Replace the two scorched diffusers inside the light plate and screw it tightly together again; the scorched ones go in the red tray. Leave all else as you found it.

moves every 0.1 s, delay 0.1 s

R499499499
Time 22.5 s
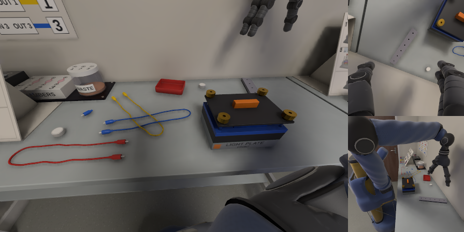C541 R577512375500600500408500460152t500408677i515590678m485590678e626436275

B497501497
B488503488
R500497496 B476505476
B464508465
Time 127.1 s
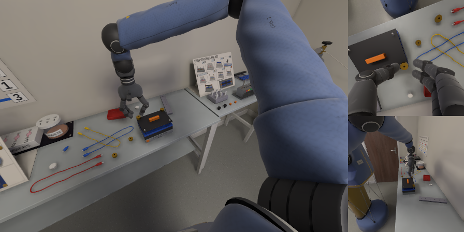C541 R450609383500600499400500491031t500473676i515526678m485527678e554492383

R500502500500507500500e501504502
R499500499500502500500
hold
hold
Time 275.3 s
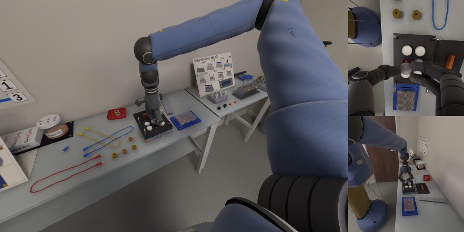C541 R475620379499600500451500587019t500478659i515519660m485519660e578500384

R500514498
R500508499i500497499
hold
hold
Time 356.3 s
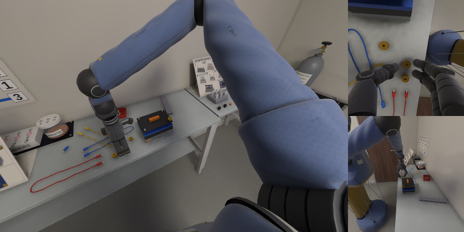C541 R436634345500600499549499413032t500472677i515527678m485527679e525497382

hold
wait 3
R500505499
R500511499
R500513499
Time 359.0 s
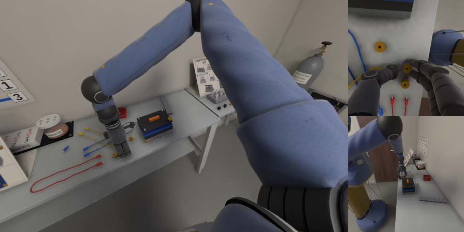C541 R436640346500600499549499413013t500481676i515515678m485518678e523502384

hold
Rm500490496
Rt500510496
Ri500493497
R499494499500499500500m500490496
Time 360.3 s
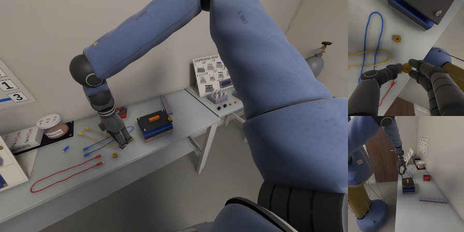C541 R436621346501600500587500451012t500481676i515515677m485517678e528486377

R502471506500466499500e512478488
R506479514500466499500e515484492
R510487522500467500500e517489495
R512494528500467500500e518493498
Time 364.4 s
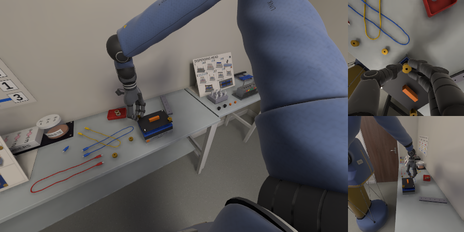C541 R450616384500600501527499596012t500481677i515514677m485516677e546477375

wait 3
R499499499500501500500i500495499
R499499499500505500500
R499499499500522500500t500511496i500496499m500489496
R499499499500540500500t500510497
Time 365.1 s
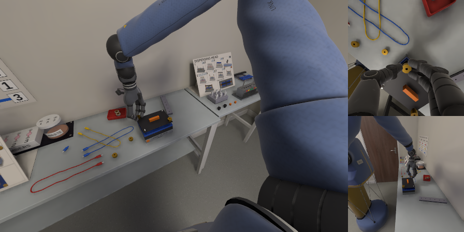C541 R450616384500600500530500595012t500481677i515514677m485516677e547478375

R499499500500548500500e504514509
R499499500501549500500
R499499499501549500500
R499499499500549500500e504515508
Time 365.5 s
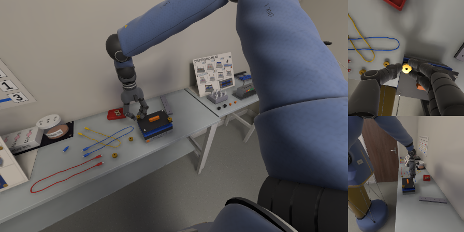C541 R450616385500600500583500555012t500480677i515514678m485517678e548483378

R500500500500548500500m500489496
R500499499500548500500
R500499499500547500500e503514507
R500500499500547500500
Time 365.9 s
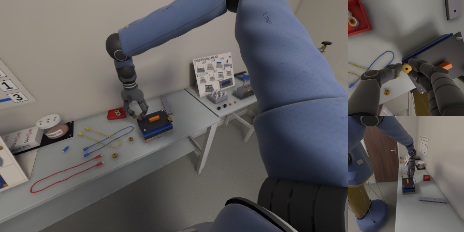C541 R450616385500600500599500484012t500481677i515514678m485517678e551489381

R500499499500547500500
R500499499500546500500e502513506
R499500498500546499500
R499499498500547499500
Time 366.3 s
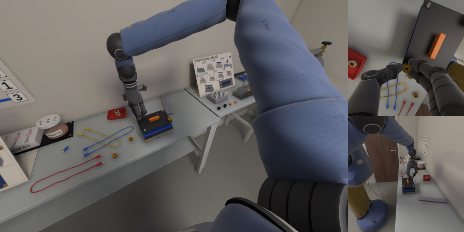C541 R450616385500600499563500423012t500481677i515514678m485517678e553494384

R500499498500547500500e504513505
R500500498500547500500
R499499498500547500500
R499499498501546500500e503512505
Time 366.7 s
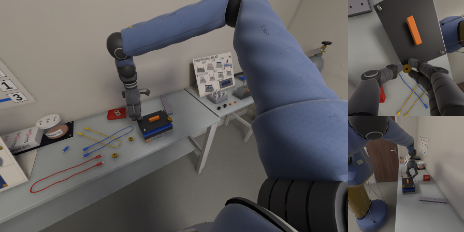C541 R450616385500600499496499400012t500481677i515514678m485517678e554499386

R499500498501547500500
R499500498500547500500e502511504
R499499498500547500500
R499499498500547500500
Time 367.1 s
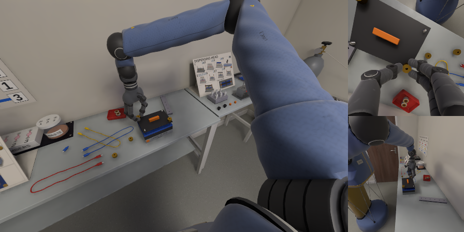C541 R450616385500600500431499428012t500481677i515514678m485517678e555504388

R499500498500546500500e502511504
R498500498500546500500
R498500498500547500500e501506502
R498500498500546500500e499492497
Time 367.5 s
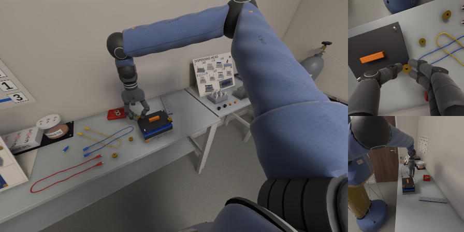C541 R450616385500600500402500483012t500480677i515514678m485517678e556508389

R498499498501544500500e499493498
R499499498501544500500
R499500499500545501500t500510496i500497499e502510503
R498500499500540501500t500506498i500498500m500493498
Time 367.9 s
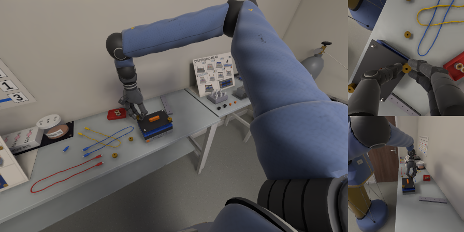C541 R450616384500600500418500558012t500480677i515514677m485517678e556507389

R499499499500521500500t500502500i500499500m500498500e500500500
Rt500499500i500501500m500501500e498491497
R499498498500498500500t500498500i500503500m500502500e499488496
R500497499500491500500t500497500i500504500m500504500e500489496
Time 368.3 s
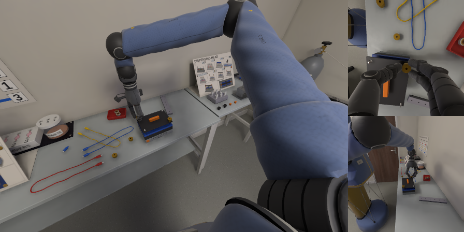C541 R450616384500600500444500583014t500479678i515514678m485517678e555506389

R500497499500475500500t500496500i500507500m500505500
R500498499500460500500t500497499i500506500m500505500e500492497
R500498499500454500500t500499499m500502500
R500498499500453500500m500501500e500491496
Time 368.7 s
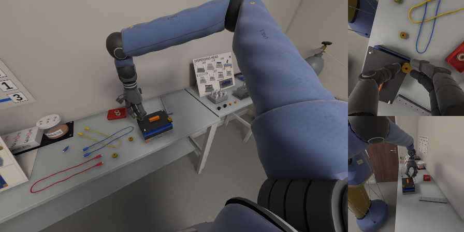C541 R450615384500600500419500558024t500475678i515520678m485522678e555501387

R501499499500453500500
R500498500500453500500i500501500e500491496
R499498500500453500500
R499499499500453500500e497491496
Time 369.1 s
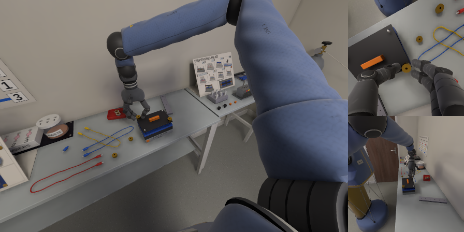C541 R450615384500600499401499489025t500475677i515522678m485523678e554496385

R499499499500454500500
R500498500500456500500e497491496
R499499500500457500500e499497499
R499499500500456500500
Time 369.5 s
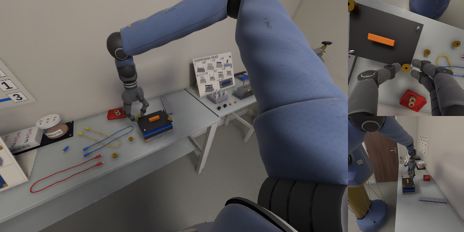C541 R450615385500600499432499427025t500475677i515523678m485523678e553492382

R499499499500455500500
R499498499500454500500
R499498498500453500500e496490495
R499499498500453500500
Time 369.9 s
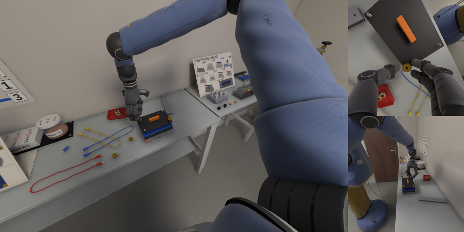C541 R450615385500600499485499401025t500475677i515523678m485523678e551489381

R498498499500453500500e495489494
R499499499500454500500
R499498498500453501500e496489494
R499498498500452500500
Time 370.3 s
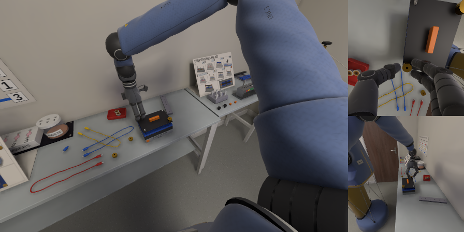C541 R450615385501600499562499422025t500475677i515523678m485523678e549484378

R499498498501451500500
R498499498500451500500e494488492
R499498499500452500500
R499498498500452500500e494488492
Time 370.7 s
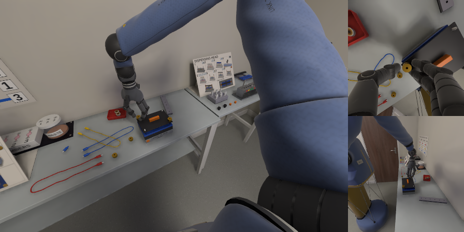C541 R450615385501600500599499485025t500475677i515523678m485523678e546477374

R500499498500451500500
R500499498500451500500e494488492
R500498498500451500500
R500498498500451500500e493488490
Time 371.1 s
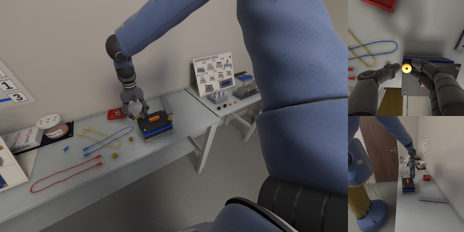C541 R450615385501600500582499557025t500475677i515523678m485523678e542471370

R500499498500452500500
R500498498500452500500
R500499498500451500500e492489491
R500498499500461500500
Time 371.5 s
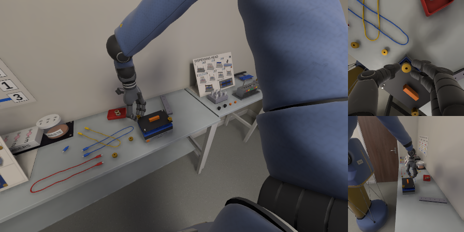C541 R450615384500600501521499598025t500475677i515523678m485523678e539465365

R500498499500481500500
R500499499500495500500
hold
hold
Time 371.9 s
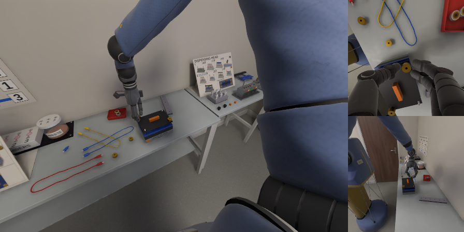C541 R450615384500600501484499599025t500475677i515523678m485523678e538463363

R499500498500501500500t500506500i500495500m500495500
R499501497500502500500e505510509
R500501497500503500500m500495500e508514512
Rt500500499i500495500m500495500e507512510
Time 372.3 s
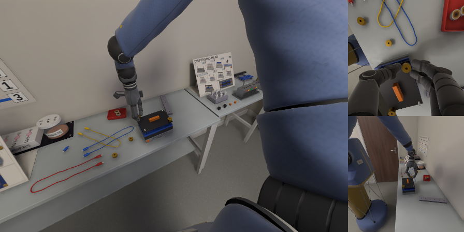C541 R450616384500600501486499599021t500478677i515521678m485521678e539464364

R500499499500502500500t500499500i500495500m500500499
R499498499500506500500m500501500e503509507
R498499498500522500500t500504499i500500499m500498499e515530524
R498500498500539500500t500508497i500497498m500494498e521542532
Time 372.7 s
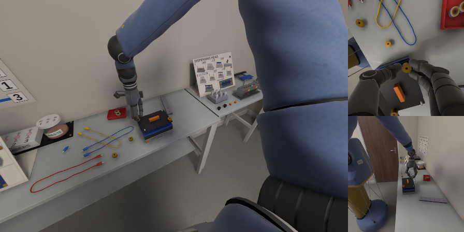C541 R450616384500600500492500600017t500478677i515516678m485519678e541467367

R500500500500547500500t500509497i500496498m500491498
R499499499500549499500t500509497i500495498m500491497
R498499498500549499500t500510497
R499499499501548500500
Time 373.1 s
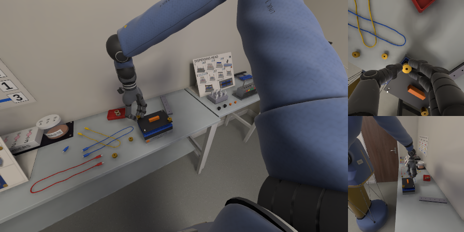C541 R449616384500600500555500583013t500481676i515515677m485518678e547481376

R500499499501548500500m500490497e504514508
R500499499500548500500
R499499499500548500500
R499499499500549500500e503514507
